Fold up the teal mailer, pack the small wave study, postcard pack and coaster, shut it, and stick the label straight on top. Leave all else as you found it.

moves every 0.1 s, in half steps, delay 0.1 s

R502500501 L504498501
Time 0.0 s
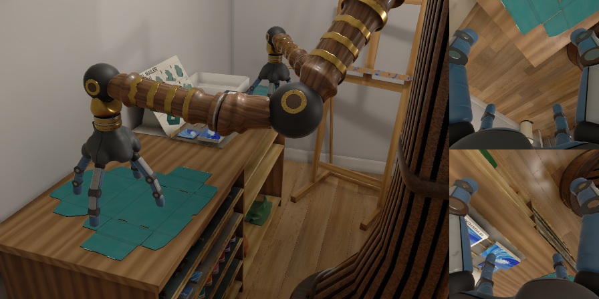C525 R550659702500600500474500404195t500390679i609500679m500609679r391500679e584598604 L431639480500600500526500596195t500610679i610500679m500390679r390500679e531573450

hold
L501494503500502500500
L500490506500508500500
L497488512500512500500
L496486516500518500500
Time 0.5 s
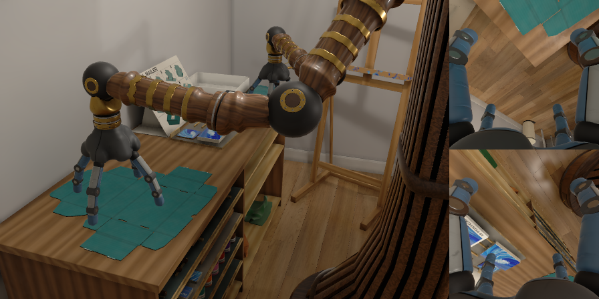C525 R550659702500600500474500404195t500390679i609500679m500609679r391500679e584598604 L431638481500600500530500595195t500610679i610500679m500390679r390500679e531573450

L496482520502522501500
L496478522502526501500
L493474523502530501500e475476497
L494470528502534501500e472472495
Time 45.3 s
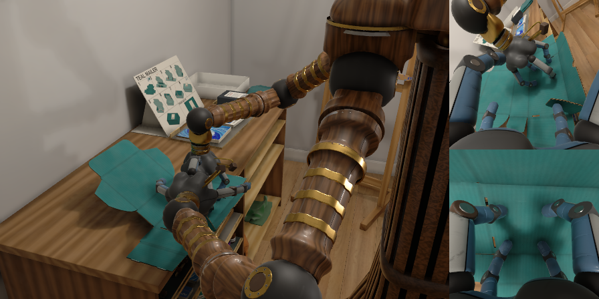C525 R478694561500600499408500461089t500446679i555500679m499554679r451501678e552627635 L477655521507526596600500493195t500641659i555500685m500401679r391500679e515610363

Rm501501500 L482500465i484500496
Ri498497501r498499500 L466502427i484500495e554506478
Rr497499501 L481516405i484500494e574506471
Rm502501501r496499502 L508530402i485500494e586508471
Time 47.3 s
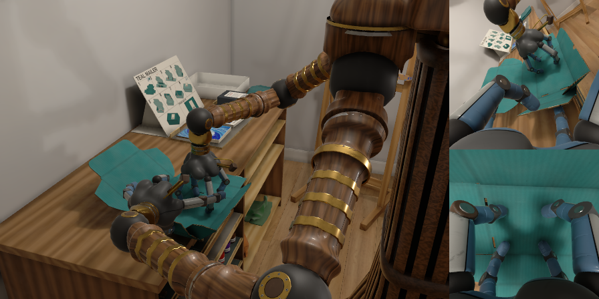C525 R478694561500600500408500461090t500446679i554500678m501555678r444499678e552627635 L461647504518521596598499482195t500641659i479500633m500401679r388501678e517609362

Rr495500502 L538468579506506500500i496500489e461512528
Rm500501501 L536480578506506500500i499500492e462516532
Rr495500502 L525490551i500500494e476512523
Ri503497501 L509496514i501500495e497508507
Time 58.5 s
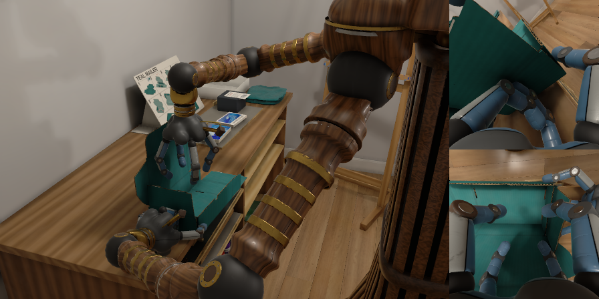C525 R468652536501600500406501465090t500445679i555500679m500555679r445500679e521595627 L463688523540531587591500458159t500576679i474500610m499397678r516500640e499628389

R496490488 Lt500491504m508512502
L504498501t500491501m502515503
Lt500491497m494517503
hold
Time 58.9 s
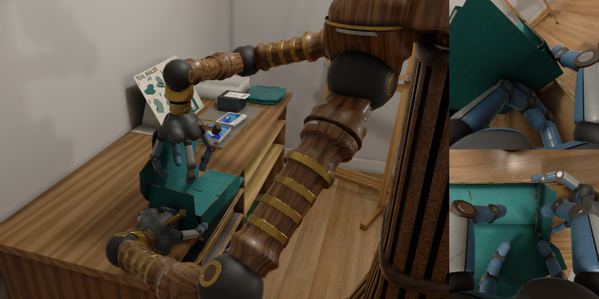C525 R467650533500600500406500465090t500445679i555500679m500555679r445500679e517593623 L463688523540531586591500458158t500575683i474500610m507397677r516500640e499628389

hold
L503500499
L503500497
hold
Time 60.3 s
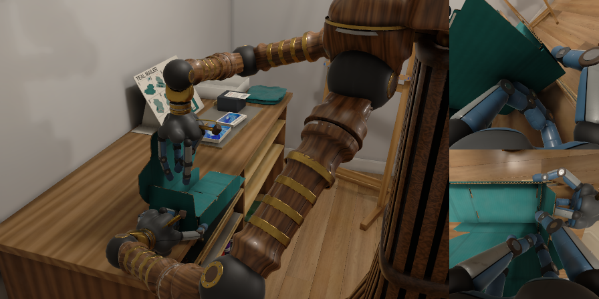C525 R467650532500600500406500465000t500523664i536505690m499539690r461504690e517593623 L463688523539531587591500459157t500575680i474500610m502399678r516500640e500628389

Ri488498490m500491491r508499490
Rt500487510i494496471m500490471r506497471
Rt500481513i503495451m501498451r497497451
Ri511497457m501505451r491497457
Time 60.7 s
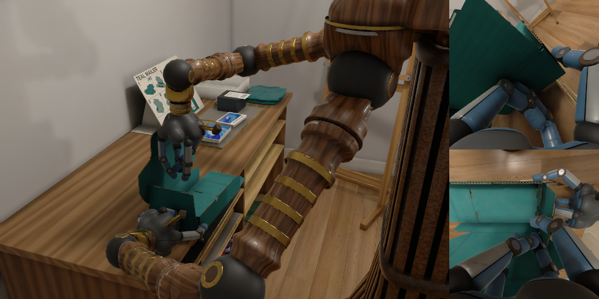C525 R467650532500600500406500465000t500524663i521503679m499528682r476503679e517593623 L463688523539531587591500459157t500575680i474500610m502399678r516500640e500628389

Rt500481512m501500465r489499475
Rt500488506i507500492m500505489
Rt500494504i505500496m500503496r496500496
Rt500496503i503500496m500502496r498500496
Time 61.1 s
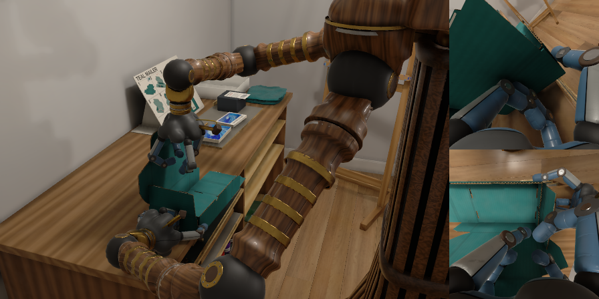C525 R467650532500600500406500465009t500504676i532500636m500533636r468500636e517593623 L463688523539531587591500459157t500575680i474500610m502399678r516500640e500628389

R494500483m500501496
R476504452
R464506428
R462508423e456490425
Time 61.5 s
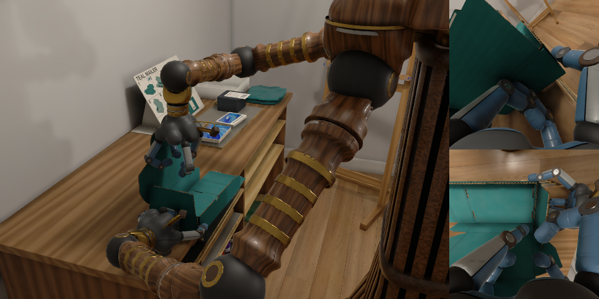C525 R464650528500600500406500465015t500500679i534500633m500534632r466500632e514593618 L463688523539531587591500459157t500575680i474500610m502399678r516500640e500628389

R469520436
R479540460
R493554484
R505554509
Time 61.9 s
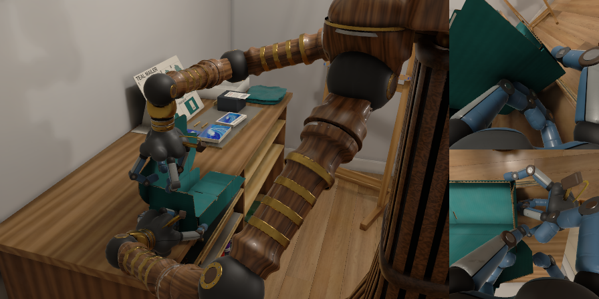C525 R457656514501600501406501465015t500500679i535500633m500534632r466500632e507593604 L463689523539531587591500458157t500575680i474500610m502399678r516500640e500628389

R515540532
R524518548e527512547
R529510558497500503500t500499500e536512561
R530516561490500505500e551526572
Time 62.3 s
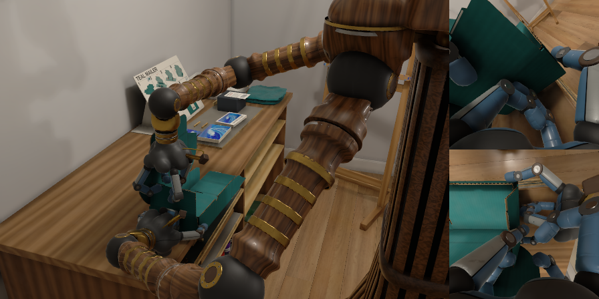C525 R459664519500600500406500465014t500500679i535500633m500534632r466500632e511599609 L463689523539531587591500459156t500575680i474500610m501399678r516500640e500628389

R528528556482500508500e567542576
R522540547476500512500e582556575
R518546537471500512500t500496502e592566566
R513546527467500513500t500495503e597570553
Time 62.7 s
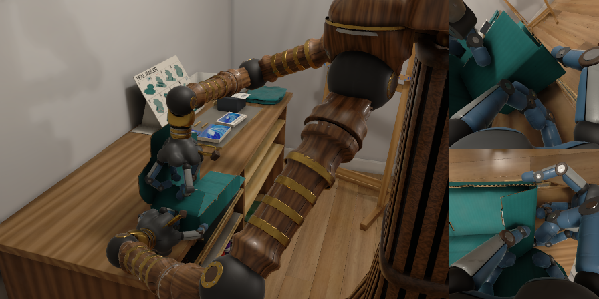C525 R464670530494599488407490465012t500503677i535500633m500534632r466500632e526607626 L463689523539531587591500459156t500575680i474500610m501399678r516500640e500628389

R509542516466500515500t500494503e598568540 L501496498
R507540509466500515500t500494503
R505542504466500515500t500495503
R502548501466500517500
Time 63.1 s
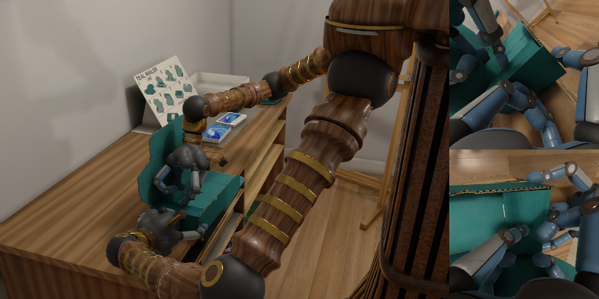C525 R465679533484592464409472470015t500500678i535500633m500534632r466500632e547621635 L463689523539531587591500459156t500575680i474500610m500399678r516500640e500628389

R501542498473500513500
hold
hold
hold
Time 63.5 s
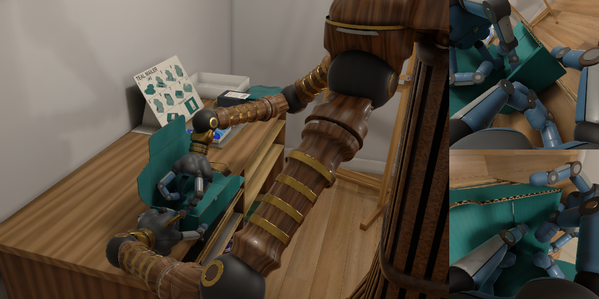C525 R465686532477582448412460476016t500499680i535500633m500534632r466500632e562632636 L463688523539531587591500459156t500575680i474500610m499400678r516500640e500628389

R497504490
R494508483
R492508477t500499500
R492508476503500499500
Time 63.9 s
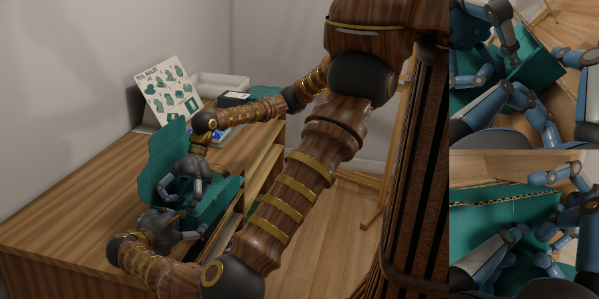C525 R464687530477582448412460476017t500498680i535500633m500534632r466500632e560633634 L463688523539531587591500458155t500575680i474500610m499400678r516500640e500628389

R492506476t500501499
R492506476503500499500e472496485
R493504474504500500500t500502499e467494485
R490502470507500498500t500502499e460492480
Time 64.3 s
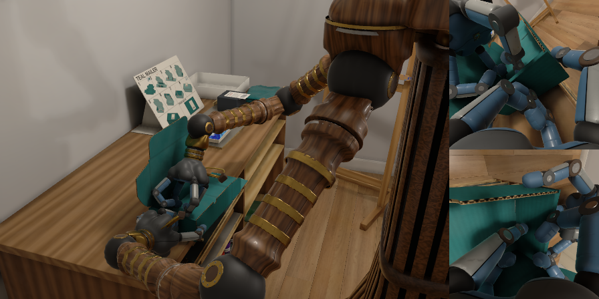C525 R462688527478584450411462475018t500497680i535500633m500534632r466500632e555632632 L462689521539531587591500459155t500575680i474500610m499400678r516500639e500628389

R490496466510500495500e446484473
R491494462516500493500t500504498e432474465
R490494460521500491500e420468458
R491494462521502489500t500506497e420466452
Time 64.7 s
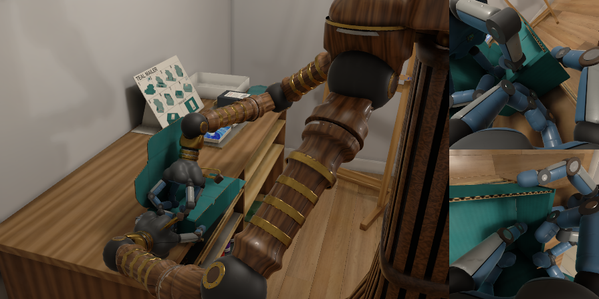C525 R460687523482589459410468471020t500495681i535500633m500534632r466500632e545627628 L462688520539530587591500459155t500575680i473500608m499400678r516501638e500628388

R495494474513502494500t500507497
hold
Rt500511495
Rt500513493
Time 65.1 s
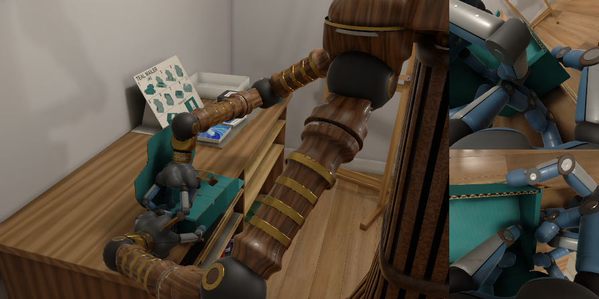C525 R459686521486594470408477469022t500493682i535500633m500534632r466500632e535622623 L462688520539530587591500459155t500575680i473500608m499400678r516501638e500628388

Rt500513493
R500508483498500499500t500513493
R501516486500500500500
R501520487500498500500t500512493
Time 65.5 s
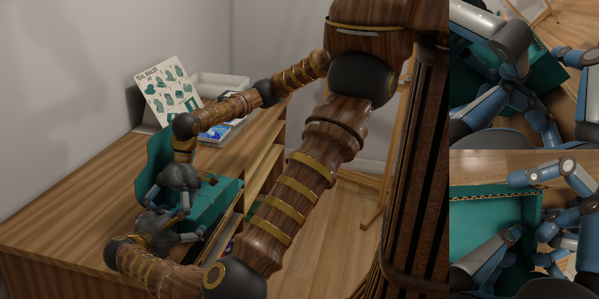C525 R459687521487595471408477469019t500496681i535500633m500534632r466500632e534622622 L462688520539530587591500459154t500575680i473500608m499400678r516501638e500628388

R500522489500500500500t500511493
R500524489500500500500t500510493 Lt500499498i501500506m501500502r507500487
R499526491 Lt500497497m503503503
Lt500498497m505505503
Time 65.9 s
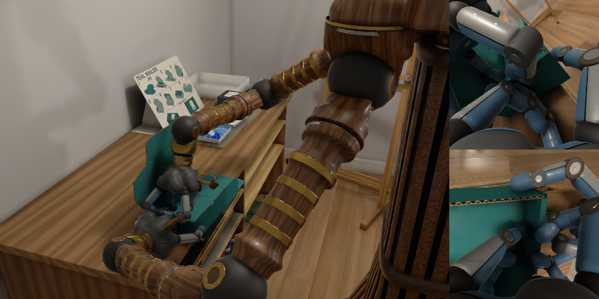C525 R460689521487595472408478468014t500501678i534501631m500534631r466500632e534623622 L461689520539530587591500459155t500574679i473500607m498399678r515500638e500628389

R499522491t500510494i499499502 Lt500494498m505507503r508500488
Lt500490498m504509502
Rt500510494i499498503m499499503 Lt500485498m503510502
R500518494
R507506509t500509495 Lt500495502m498502499
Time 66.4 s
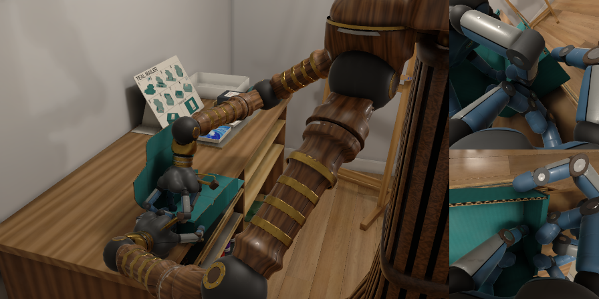C525 R460690521487595472408478468014t500501678i535501630m501535630r466500632e535623622 L462689520539531587591500459155t500573677i472500606m501399679r515500637e500628389

R517488528502500501500i499497504m499498504 Lt500492502m497502499
R522462543507500498500t500508496i499497504m499498504e501472530 Lt500489502m496502499
R523434550513500494500t500504498i499499502m499499502 Lt500486500m496505500
R525418551519500490500t500495503i500501499m500500499 Lt500486498m497510502
